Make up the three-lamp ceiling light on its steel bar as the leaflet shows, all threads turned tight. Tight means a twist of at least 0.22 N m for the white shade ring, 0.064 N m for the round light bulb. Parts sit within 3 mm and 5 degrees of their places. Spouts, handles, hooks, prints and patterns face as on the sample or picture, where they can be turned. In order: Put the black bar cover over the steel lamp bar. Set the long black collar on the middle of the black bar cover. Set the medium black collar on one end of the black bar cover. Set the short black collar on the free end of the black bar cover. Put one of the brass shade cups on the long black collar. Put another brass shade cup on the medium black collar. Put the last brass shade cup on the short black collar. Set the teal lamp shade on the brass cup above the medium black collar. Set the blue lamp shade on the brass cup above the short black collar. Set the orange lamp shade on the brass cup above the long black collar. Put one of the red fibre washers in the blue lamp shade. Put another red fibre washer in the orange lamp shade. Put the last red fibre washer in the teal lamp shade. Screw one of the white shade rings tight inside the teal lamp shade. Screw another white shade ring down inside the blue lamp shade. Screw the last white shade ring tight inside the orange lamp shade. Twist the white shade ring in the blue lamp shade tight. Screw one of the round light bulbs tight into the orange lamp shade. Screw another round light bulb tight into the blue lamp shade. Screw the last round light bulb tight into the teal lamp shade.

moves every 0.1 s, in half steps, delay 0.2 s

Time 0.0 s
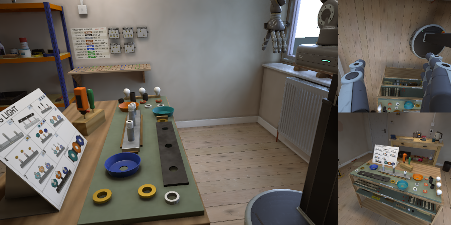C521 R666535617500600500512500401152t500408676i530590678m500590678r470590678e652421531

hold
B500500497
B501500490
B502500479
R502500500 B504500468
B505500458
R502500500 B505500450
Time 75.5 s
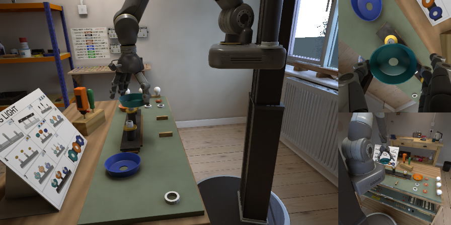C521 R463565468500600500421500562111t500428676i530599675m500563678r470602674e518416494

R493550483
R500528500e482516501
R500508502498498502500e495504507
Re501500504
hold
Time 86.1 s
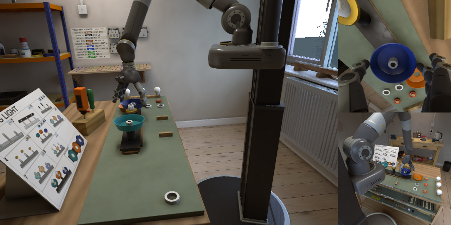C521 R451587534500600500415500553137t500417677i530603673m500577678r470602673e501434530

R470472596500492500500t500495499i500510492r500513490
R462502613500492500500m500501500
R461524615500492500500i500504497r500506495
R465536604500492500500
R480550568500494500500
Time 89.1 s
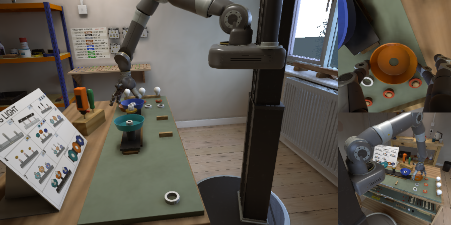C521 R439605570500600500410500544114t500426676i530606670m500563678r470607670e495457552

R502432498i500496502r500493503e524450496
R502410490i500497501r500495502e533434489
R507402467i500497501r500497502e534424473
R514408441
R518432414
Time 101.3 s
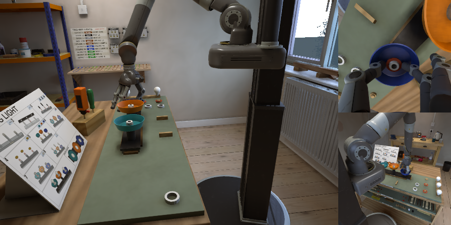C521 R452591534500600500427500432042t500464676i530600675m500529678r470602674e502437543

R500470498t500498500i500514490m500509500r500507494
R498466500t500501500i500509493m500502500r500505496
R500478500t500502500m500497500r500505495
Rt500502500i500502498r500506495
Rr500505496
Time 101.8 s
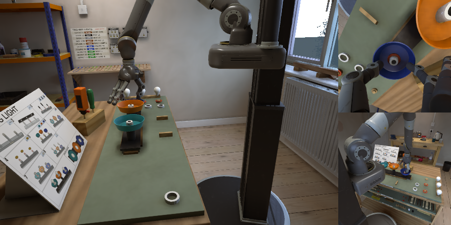C521 R451584534500600500427500432060t500458676i530624658m500542678r470615665e505433543

hold
R501496504t500495500i500503497m500505500r500505496
R502476514t500486500m500513500r500505495
R505458532t500483500m500516500r500504496
R508476570500498500500r500504496
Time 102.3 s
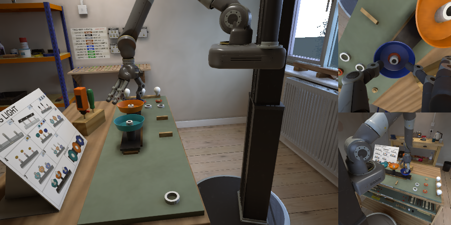C521 R451583534500600500427500432060t500458676i530621660m500541678r470621661e506433543

R510504608r500503497
R511524628500498500500i500504496
R512526632500498500500
R513526627500498500500r500503497
R511526628500498500500i500503497r500503497e523542573
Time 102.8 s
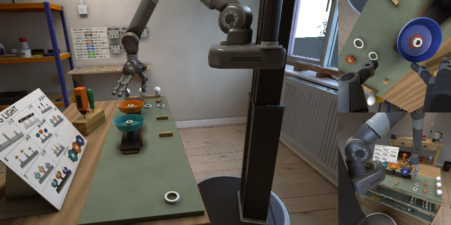C521 R454582560500600500428500431089t500443676i530622659m500555678r470619662e513432555

R511528628502496500500r500503497e524546569
R512530620i500503497r500503497e521546560
R508536584e508544543
R505542548e496540527
R501530520i500503497e493524509
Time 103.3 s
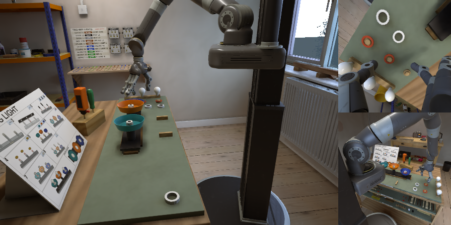C521 R457589594500600500429500429089t500442676i530621660m500555678r470616664e519445574

Re496506501
Rr500506495
Ri500503497
R500504500t500505500i500505496m500495500r500509492
R500514500t500512500m500487500
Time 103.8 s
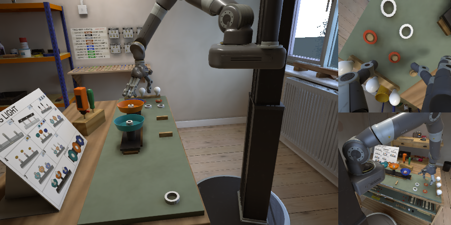C521 R457594598500600500430500429089t500442676i530620661m500555678r470617664e518450578

R500528500t500512500
R500542500t500512500m500488500
R498550498t500512500m500488500r500504496
R500544498t500512500m500488500
R500530500t500512500m500489500
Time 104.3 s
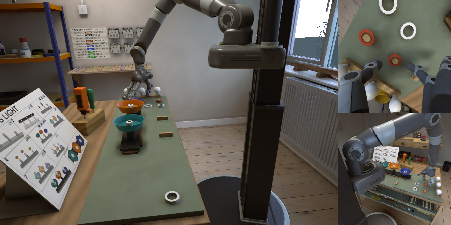C521 R457603598500600500430500429059t500457676i530623659m500539678r470621661e515457579

R500516502t500512500m500495500
R502508500t500505500m500496500
R500504500t500501500
R500504498t500504498i500499500m500489497r500502498
Rt500509497i500495504m500483495r500498502
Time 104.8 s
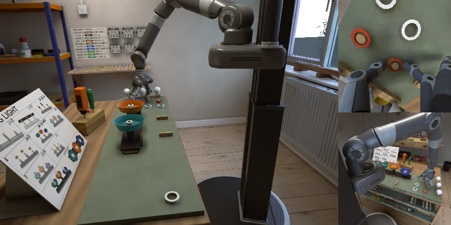C521 R457608598500600500429500429040t500468676i530623659m500531678r470620661e514460580

Rt500511497i500492506m500482495r500495504
Rt500512497i500493505r500493505
Ri500496503r500493505
Ri500499501r500493505
Rr500493505
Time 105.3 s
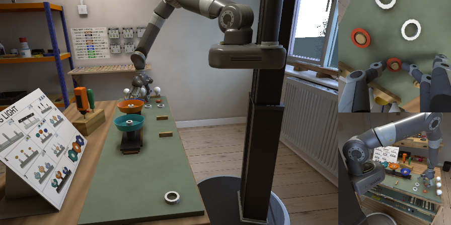C521 R457608598500600501429501429037t500467675i530609670m500528677r470613667e514460580

R500500498
R500482498i500499500r500499501
R499460496
R501430480498506500500
R501414453498516500500t500511497i500495503r500502499
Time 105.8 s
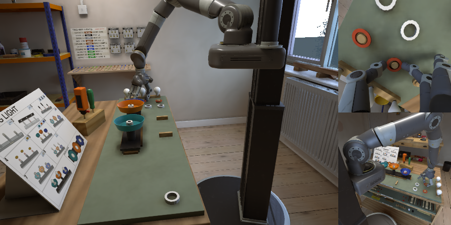C521 R457605598500600501430500429037t500468675i530607671m500528677r470606672e514459579

R498426419500528500500t500509498i500493504m500489497
R496448391500538498500t500496503i500515489m500512505r500514489
R496470404500534498500t500494503i500517488
R499486454i500515489m500512504
Ri500509492r500509493
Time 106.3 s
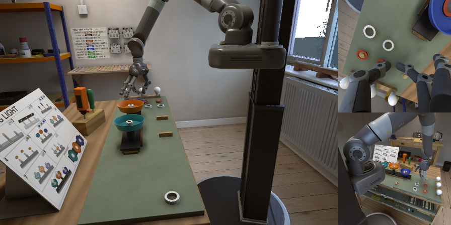C521 R457587578500600500415500447018t500477674i530611668m500518676r470613667e515440568

Ri500506495
hold
R500500498500500500500
hold
hold
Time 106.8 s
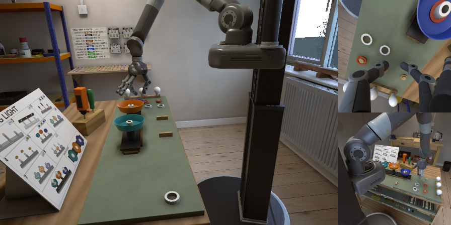C521 R457586575500600500413500451029t500473676i530625657m500525678r470625657e514438564

R503488508498486502500t500494500m500506500
R507478519499468506500t500486500m500514500
R512496537500444514500m500513500
R516520550501422520500
R516534556503412522500
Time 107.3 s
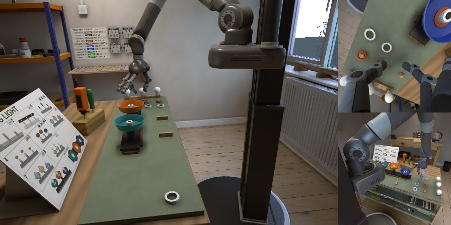C521 R458584578496600500423497436046t500465676i530625657m500534678r470625657e518436566

R516534556506410523500
R516532554510412525500
R516528552512418525500
R512522541511434519500
R508516529510456515500
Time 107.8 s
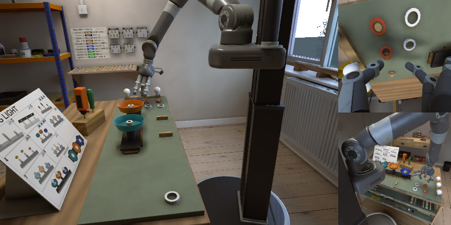C521 R462592593478597494497493400057t500459676i530625657m500539678r470625657e536446587

R504508514505478507500
hold
hold
hold
R502514498502512498500t500501500m500498500
R501530496502522498500m500499500
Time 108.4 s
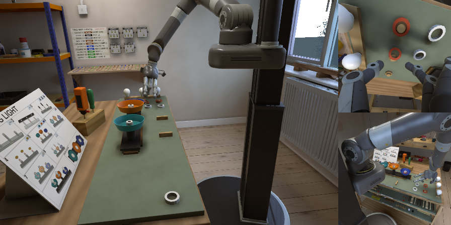C521 R463595598472596492526500404057t500459676i530625657m500539678r470625657e547454597

R499540494500518498500
R502542498500510498500
R502538502
R500530500502502500500
R500518498
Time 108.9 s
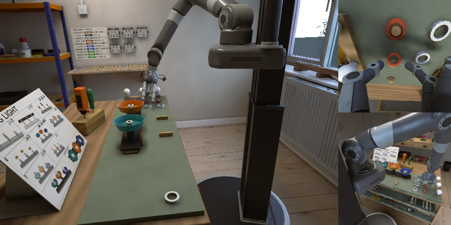C521 R463603597473596496514499401056t500459676i530625657m500538678r470625657e538456594

R500510498
hold
hold
Rt500508500m500492500
Rt500512500m500488500
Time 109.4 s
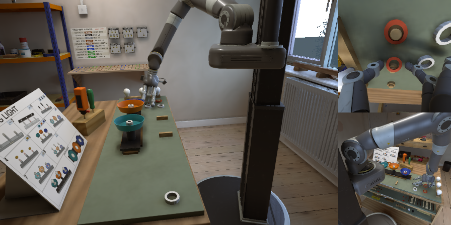C521 R463608597473596497513500401056t500459676i530625657m500538678r470625657e535458594

Rt500512500
Rt500503499m500496499
Rt500507498i500497503m500491497r500496503
Rt500511497i500493506m500484495r500493506
Rt500512497i500492506m500484495r500493506
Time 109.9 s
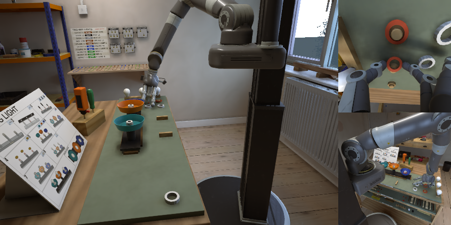C521 R463607598473596497513501401041t500467676i530625657m500530678r470625657e535458593

Rt500512497i500492506m500484496r500492506
Ri500492506r500492506
Ri500492505r500492506
Ri500492505r500492505
R502494498i500492505r500492505
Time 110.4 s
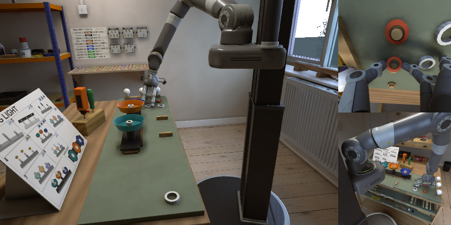C521 R463608598473596497513501401038t500467675i530614665m500528677r470614666e534458593

R502474498i500492505r500493504
R499444492498502500500t500511498i500492505m500486496r500493504
R497414480498506498500t500507499i500493504m500495499r500494503
R495408454493512495500t500495503i500517488m500512505r500517488
R495434440493516493500i500520487m500513505r500519488
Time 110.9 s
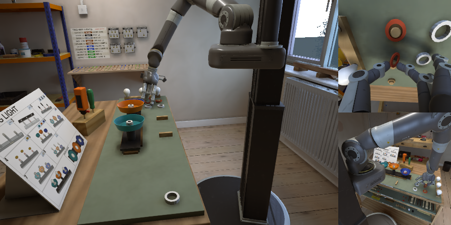C521 R463601597473596497512500401013t500478673i530602673m500514673r470603673e537453592

R496472462495510495500i500518488r500518488
Rt500496501i500512491r500511491
hold
hold
hold
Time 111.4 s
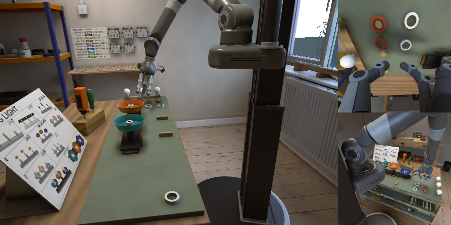C521 R462587588476597496503496400028t500473676i530621660m500525678r470622660e538441586

R503484510499512494500
R507472523498528486500
R512482539496548476500
R514500551496564470500
R511508545498560472500
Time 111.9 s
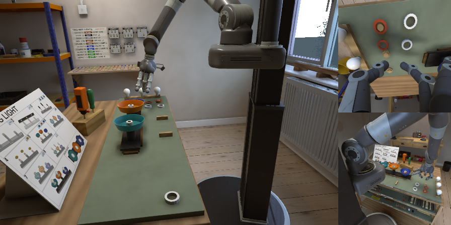C521 R464584590480598497493495400030t500472676i530623658m500525678r470622659e538439584

R509506533501544480500
R505502518502522490500
hold
hold
hold
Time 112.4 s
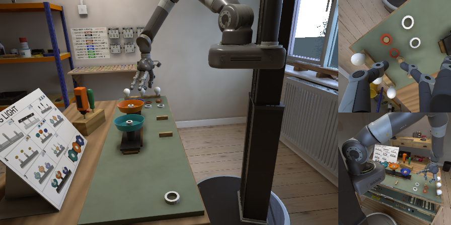C521 R467585600500600500449500414030t500472676i530623658m500525678r470622659e529441580

Rm500501500
Rt500491504m500510503
Rt500470507m500530506
Rt500448503m500545503
Rt500449498m500553497
Rt500463494m500537494
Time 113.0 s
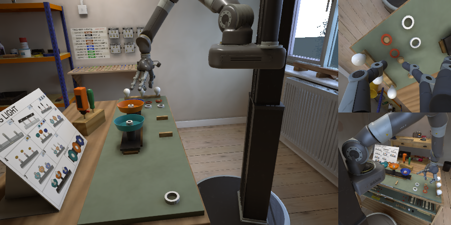C521 R467585600500600500450500414066t500456681i530623658m500545683r470622659e528441580

Rt500479494m500520495
Rt500489496
Rt500496499
Rt500501499m500497500
R500508500t500510499m500489500
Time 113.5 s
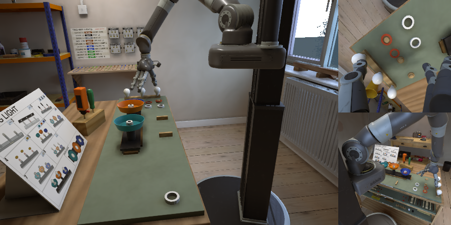C521 R467585600500600500450500414152t500411677i530623658m500589678r470622659e528441580

R500516500t500510499m500489500
R500518500t500510499m500490499
R500516500t500508499m500490499
R500516498t500507500m500489500
R500518498t500506500m500488500
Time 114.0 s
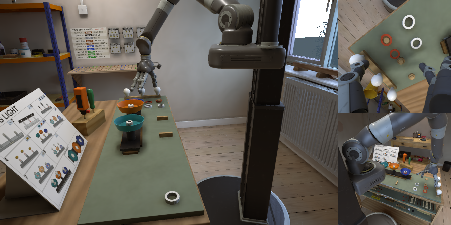C521 R467588600500600500450500414134t500420676i530623658m500577678r470622659e527443581

R500518500t500506500m500488500
R500518500t500507500m500488500
R500518500t500508500m500488500
R502518500t500508500m500488500
R502518500t500509500m500488496
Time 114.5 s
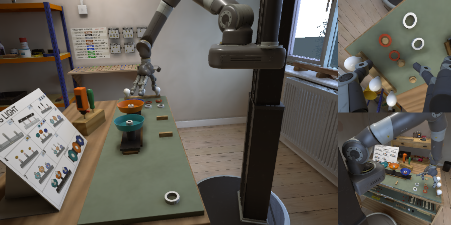C521 R466593600500600500450500414106t500430676i530623658m500559678r470622659e526446581

R500518500t500509499m500488490
R498518500t500510500m500487484
R498520500t500510500m500496493
R500522500t500510500m500497493
R502526498t500511493
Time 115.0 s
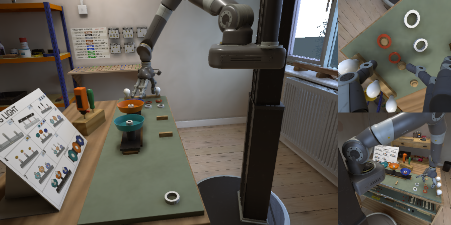C521 R466598600500600500450500414070t500443676i530623658m500537665r470622659e523451583

R500526500t500512488m500498496
R500526500t500512484
R500526500t500507495i500501499m500497499r500502498
R500526500t500499500m500501500
R500528500t500500497m500501500
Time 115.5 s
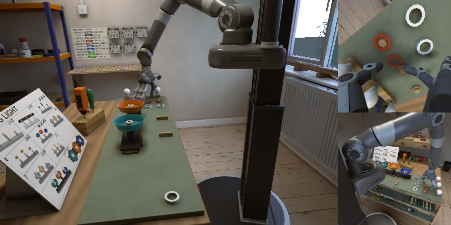C521 R466605600500600500450500414052t500460666i530623658m500535661r470622659e521455583

R500526500t500501499m500498499
R500522498t500503500i500498501m500492498r500500499
R500514500t500500498i500502498m500501500r500504497
R500510498i500504496m500503501
Rt500499498i500503497r500505496
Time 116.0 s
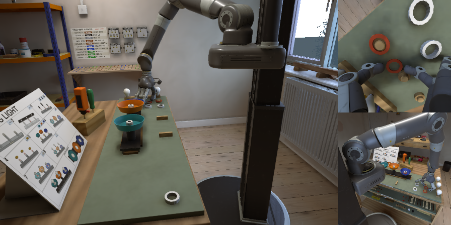C521 R467612600500600500449500414045t500463661i530622660m500532660r470620661e519460584

Ri500505496r500504496
Ri500507493r500502498
Rt500504499i500505496m500496500
Rm500495500
R500502500t500504500
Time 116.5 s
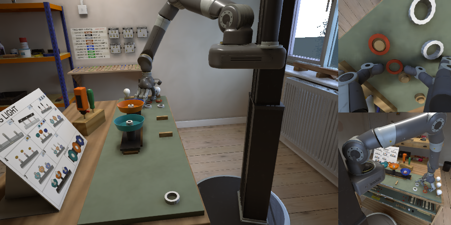C521 R466613600500600500450500414047t500463658i530622660m500533660r470624657e519461584

Rt500504500m500495500
Rt500506500m500496500
Rm500496500
Rt500501500i500499500m500499500
Rt500502499i500496503m500495498r500495504
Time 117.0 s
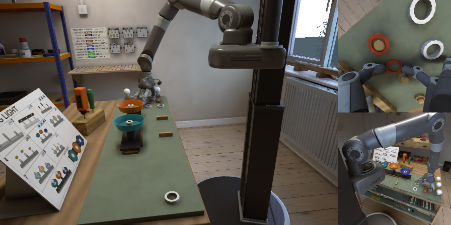C521 R466613600500600500450500414037t500468658i530625657m500528660r470625657e519461584

Ri500493506r500493506
Rt500503499i500492506m500494498r500493506
Ri500492506r500492506
Ri500492506m500495499r500492506
Ri500492506r500492506
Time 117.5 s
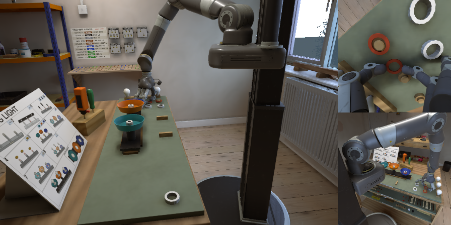C521 R466613600500600500450500414036t500468658i530618662m500527659r470619662e519461584

Ri500492505r500492506
Ri500492505m500495498r500492505
R500500500500500500500i500492505r500492505
R502492502502500498500i500492505r500492505
R504486501i500493505r500492505
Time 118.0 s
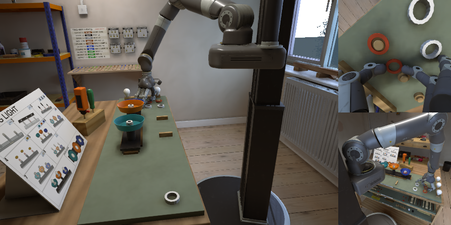C521 R466612600499600498450498414035t500468658i530613666m500527660r470613666e520461585

R502482500504500497500i500493504r500492505
R500480500i500493504r500493504
R500486500
hold
hold
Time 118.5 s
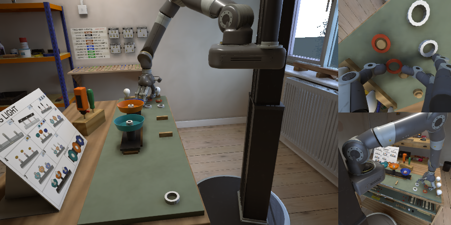C521 R467608600500600500450500414035t500468658i530602672m500527660r470602673e520458584

hold
R500478500
R496458499
R477464493502504500500
R458486490500506500500
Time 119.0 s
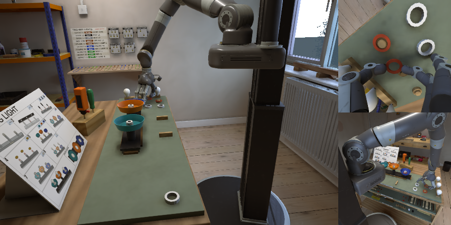C521 R466605600500600500450500414035t500468658i530600673m500527660r470601673e521456584

R454508489500506500500
R466518491500506498500
R481512495
R494504499
R500500502500500502500
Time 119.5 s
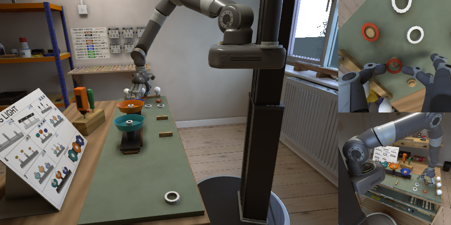C521 R457604598501600500445500416035t500468658i530600673m500527660r470601673e516458580

hold
hold
R500510498
R500522500
R500526500
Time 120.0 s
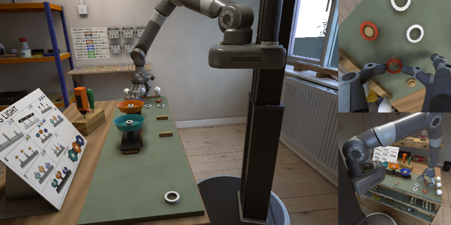C521 R457604598500600500445500416035t500468658i530600673m500527660r470601673e516458580

R500522500
R500512498
hold
R500500500
hold
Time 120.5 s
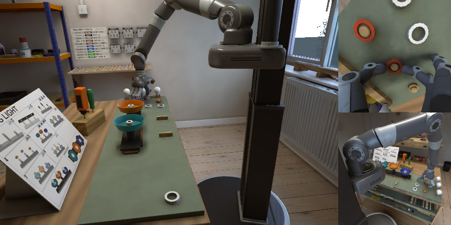C521 R457609598500600500445500416035t500468658i530600673m500527660r470601673e515462581

Rm500496499
R500502500t500501500m500499500
R500504500t500499500m500501500
R500504500t500497500m500502500
Rt500496500m500504500
Rt500495500m500505500
R500500500t500493505i500507496m500509506r500510494
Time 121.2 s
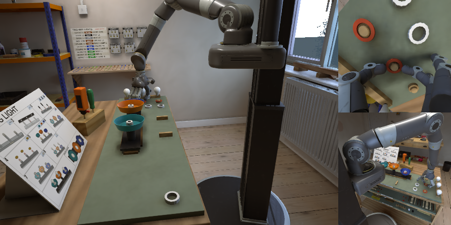C521 R457610598500600500445500416037t500468658i530601673m500528660r470601673e515462581

R500490500i500520487m500508506r500515491
R500478498i500520487r500520486
R500460498t500499501i500514490r500514489
R500446500i500507494r500509493
R500448502
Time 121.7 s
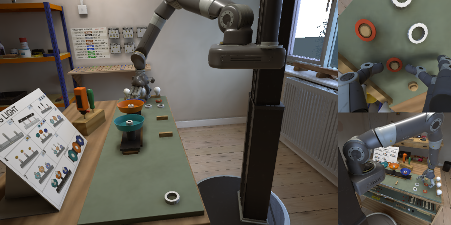C521 R457608598500600500445500416055t500460663i530617663m500538666r470615665e515460581

R502462500
R500480500t500499500
Rt500499501i500501499
hold
hold
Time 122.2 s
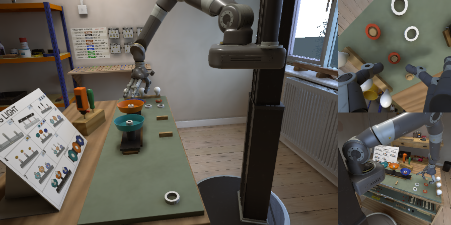C521 R457596598500600500445500416055t500460663i530624657m500538666r470624657e518452579

Rt500498502m500503502r500500499
Rt500486510m500514509
Rt500469514m500532513r500501499
Rt500461511m500538510
Rt500466504m500532504
Rm500518500
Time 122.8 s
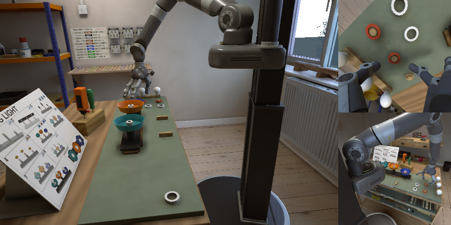C521 R457596598500600500445500416086t500445673i530625657m500554676r470624657e518452579

Rt500491499m500511498
Rt500493498
Rm500503499
R500496500t500505499m500492500
R502488500t500511499m500488500
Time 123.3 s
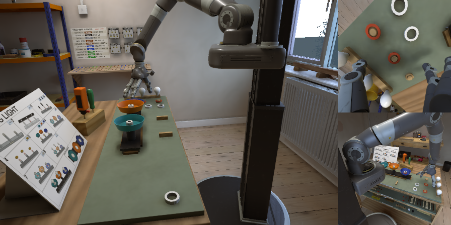C521 R457596598500600500445500416152t500410677i530625657m500590678r470625657e518452579

R502488500t500511499m500489499
Rt500509499m500490499
R500500498t500508500m500489500
Rt500507500m500488500
Rt500507500m500488500
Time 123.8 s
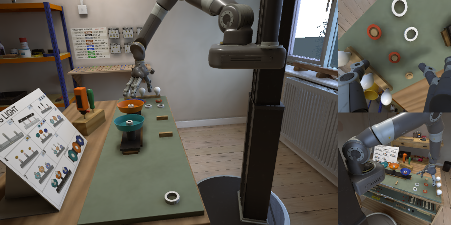C521 R457595598500600500445500416132t500421676i530625657m500576678r470625657e519451579

R500502500t500507500m500488500
R500516500t500507500m500488500
R500532500t500508499m500488500
R500546500t500509499m500488500
R500548502t500509500m500488500
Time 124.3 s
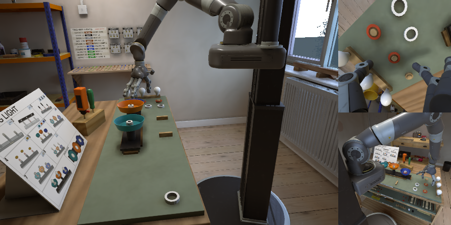C521 R457597597500600500445500416101t500432676i530625657m500555678r470625657e518453579

R500540502t500509500m500488500
R500528500t500510500m500488500
R500516498t500510500m500488500
R500508498t500510500m500488500
Rt500512500m500489500
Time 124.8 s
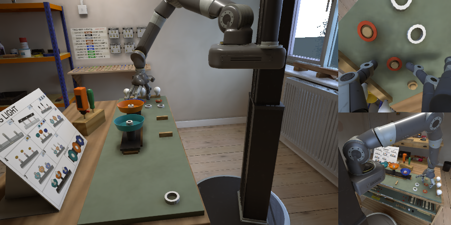C521 R457608598500600500445500416070t500445676i530625657m500537678r470625657e515460581

Rt500512500m500495500
Rt500512500m500495500
Rt500512500
Rt500512500
Rt500508500m500499500
